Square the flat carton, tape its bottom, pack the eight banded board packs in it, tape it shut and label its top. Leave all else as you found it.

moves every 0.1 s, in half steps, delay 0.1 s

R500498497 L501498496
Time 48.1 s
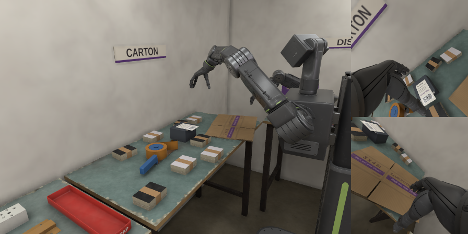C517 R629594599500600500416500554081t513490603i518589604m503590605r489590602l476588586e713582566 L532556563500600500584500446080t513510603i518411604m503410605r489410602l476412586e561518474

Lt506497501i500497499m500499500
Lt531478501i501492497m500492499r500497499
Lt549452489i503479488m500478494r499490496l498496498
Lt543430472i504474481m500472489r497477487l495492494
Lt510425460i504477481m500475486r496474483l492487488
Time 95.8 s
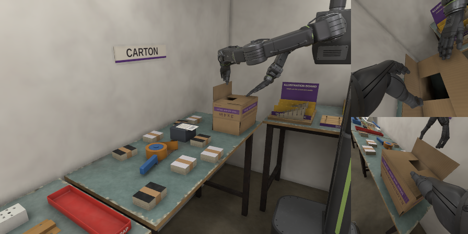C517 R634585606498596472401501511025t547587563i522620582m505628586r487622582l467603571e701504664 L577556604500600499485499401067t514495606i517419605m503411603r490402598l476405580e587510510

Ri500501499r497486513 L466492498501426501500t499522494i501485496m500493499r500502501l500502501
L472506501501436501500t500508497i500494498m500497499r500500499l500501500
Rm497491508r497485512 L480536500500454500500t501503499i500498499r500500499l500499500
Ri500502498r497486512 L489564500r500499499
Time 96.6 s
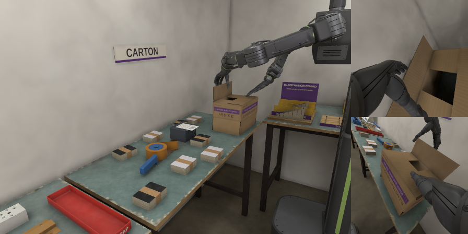C517 R634585606498596472401501510025t547587563i522621581m504628587r486621582l467603571e701504664 L574564601500600499528500404080t513518599i518403599m503402601r490402597l476405580e588513505

L552500455e499500455
Rr496486512 L553508457e502506458
Rm496493507r496486512 L550520459e505510460
Rm495494506r495488511 L549532464i502503502
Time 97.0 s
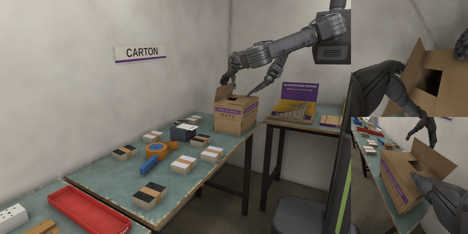C517 R634585606498596472400501510024t547587563i522621581m505626588r486620584l467603571e701504664 L582565594499600500528500404080t513518599i515399597m503402601r490402597l476405580e588513498

Rm495495505 L545542468i503505503
Rm495496504r495488510 L539550471i504507504
Rr495489510 L532558475499502499500i504509504
Rm495496504r495489510 L526560478i504509504
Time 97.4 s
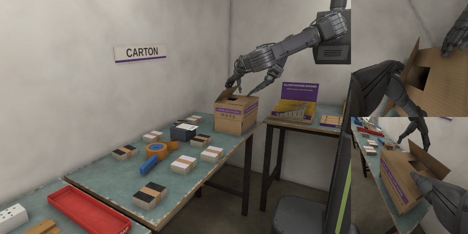C517 R634585606498596472400501510024t547587563i522621581m504627588r486621583l467603571e701504664 L589571589499600501528501404080t513518598i516399597m503401600r490402597l476405580e590517493

Rm495496504r494489509 L520548485i504510504
Rm495496504 Li503509504
Rr494489510 Li502508504
Rm495496504r495488510
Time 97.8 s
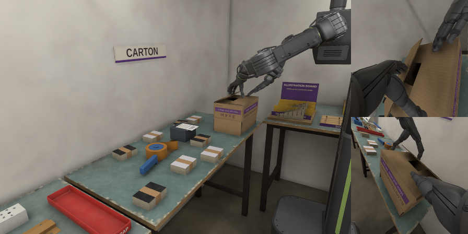C517 R634585606498596472400501510025t547587563i522621581m504628587r486622582l467603571e701504664 L591577588499600501528501404080t513518599i518402599m503402601r490402597l476405580e591520491

Li501508504
Rm495496504r495488511
L501508504499498499500
Rr495487511 L499518516500488500500
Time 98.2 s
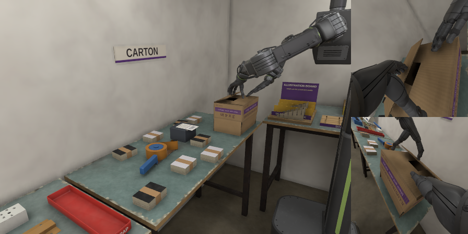C517 R634585606499596472400501510025t547587563i522621581m504629586r485622581l467603571e701504664 L591577588500600501528501404080t513518599i518403600m503402601r490402597l476405580e591520491

Rr494488511 L498528526501480501500
Rm495495504 L498534526501482501500
R508506497r495487512 L497534517501488501500i500502500
R513482498r496486513 L499534510i499499499
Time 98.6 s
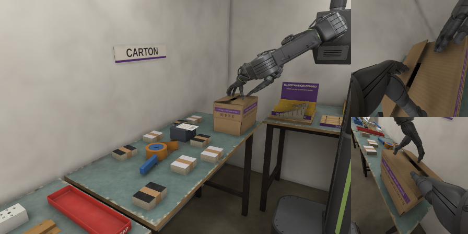C517 R634585606499596472400502510026t547587563i522621581m502629584r484623580l467603571e700504664 L591581591499600503537503407080t513518599i519410603m503402601r490402597l476405580e593524495

R527456498r497486513 L500530506i499497499
R551428499m498496504e551454516 L500520503497498500500i499496499
R562422499m502500500r498490508 Li499496498
R548442499m504503498r503506495 L503514497i499496498
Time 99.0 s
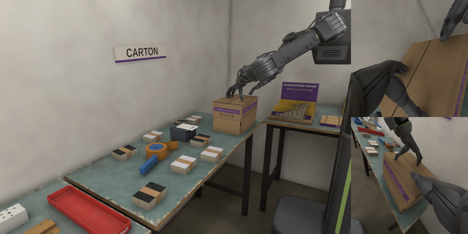C517 R640576606502595470401506510023t547587563i522621581m499624589r480609593l467603571e707498667 L590583592499600502538503408080t511518598i518406601m503401600r490402597l476405580e594525496

R527470498m504503498r504511490 Lt502500501i499496498m501501501
Rm503503498r504512489
Rm501502498 L500514497t503500501
Rr501503497 Lm501502501
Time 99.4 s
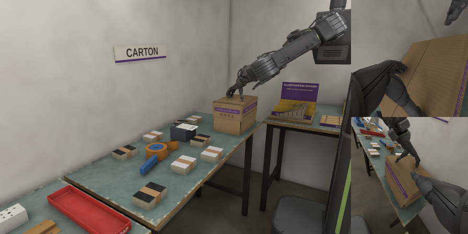C517 R644573606503595470401507510025t547587563i522621581m503628586r484621583l467603571e710495667 L591583592498600502538503408080t511520599i517403599m503402600r490402597l476405580e594525496

Lt503499500
Lm501501501
hold
R499500499 Lt504498501
Lm501502502
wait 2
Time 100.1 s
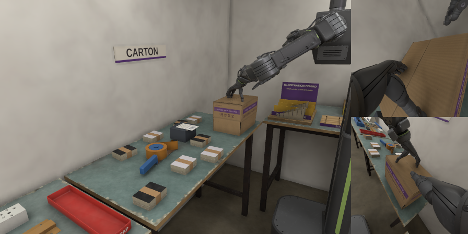C517 R644573606504595470401507510025t547587563i522621581m503629586r485622582l467603571e710495667 L590583592498600502538503408080t512519598i517402599m504402600r490402597l476405580e594525496

R506460525504496507500e547484503 L503482497t504499501i500498499m501500500r500498499l500498498
R511420552507490513500e592466503 L503450497t504506497i500493495m501493495r500492495l499494494e486472497
R515388570510486518500e624454498 L501420499t502512489i500488490m500490492r500489492l498492492e487474499
R518376576512484520500e633460486 L503404500i500489491m500490491r500489492l498493492e480456498
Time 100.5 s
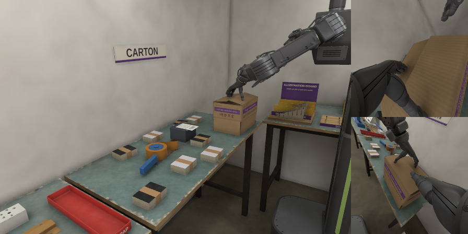C517 R644565611501596472400503507025t547587563i522621581m503629586r485622582l467603571e722491668 L590578592499600502538502408080t515523597i517398596m504398598r490397594l476401577e592523495

R520372577512484520500 L500400500t498506493i501493494m499492493r500494495l499495494e479452502
R520370577512484520500 L493406504i500498498m499496497e479450507
R517372577510484518500 L480418515t498500500e482456516
R516372579509484520500 L466430523i500501501m500501501
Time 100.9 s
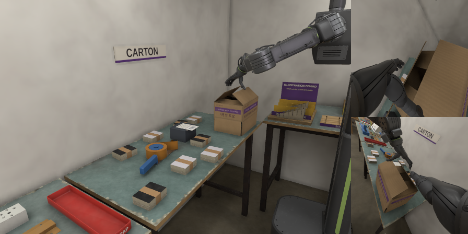C517 R647545625492597479400492498025t547587563i522621581m503629586r485622582l467603571e743487663 L590563593499600502538502408080t514531589i518389589m503389590r490389588l474395569e589515495

R516374579510482521500 L451444536499502499500
R518374579510482521500 L440456545
R518374579512484520500 L432464554
R518372579512484520500 L426468557
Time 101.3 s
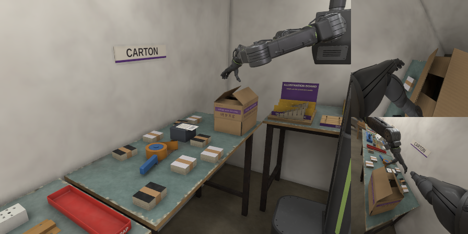C517 R649524638483597483403481488025t547587563i522621581m503629586r485622582l467603571e753489659 L582554599500600501537501407080t513531589i518390590m503390591r490389588l474394569e587510502

R518372579512484520500 L425470558499502501500
R518372579512484520500 L423470557
R518372579512484520500 L423470557499502501500
R515380573510484518500 L429472554
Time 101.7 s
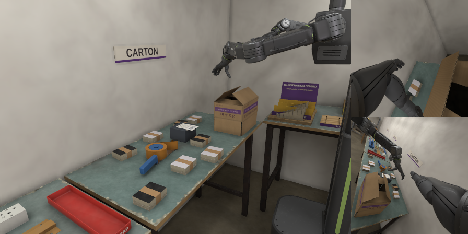C517 R651503652473596487407471478025t547587563i522621581m503629586r485622582l467603571e755488658 L569549609500600500536500407080t513531589i518390590m503390591r490389588l474394569e587507514

R512414551507488513500 L450480538500500500500
R506452525504494507500 L473490519
hold
hold
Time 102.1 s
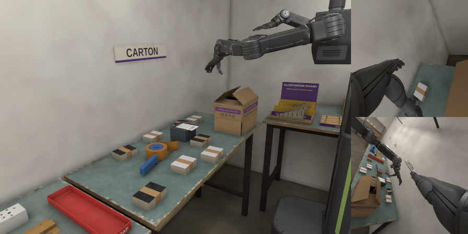C517 R653490661467594489411466471025t547587563i522621581m503629586r485622582l467603571e753486659 L561546615500600499536499407080t513531589i518390590m503390591r490389588l474394569e588505521

L500498494
hold
hold
hold
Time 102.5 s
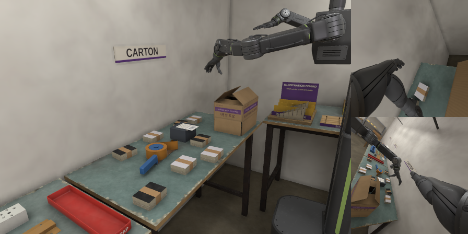C517 R653490661467594489411465471025t547587563i522621581m503629586r485622582l467603571e753486659 L561546615500600500536500407080t513531589i518390590m503390591r490389588l474394569e588505521

L499500496
hold
hold
hold
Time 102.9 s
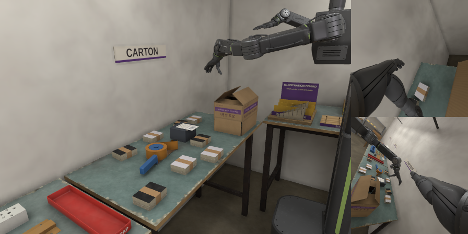C517 R653490661467594489411466471025t547587563i522621581m503629586r485622582l467603571e753486659 L560546615500600500536500407080t513531589i518390590m503390591r490389588l474394569e588505521

hold
hold
B504504505
B511512513
B518521523
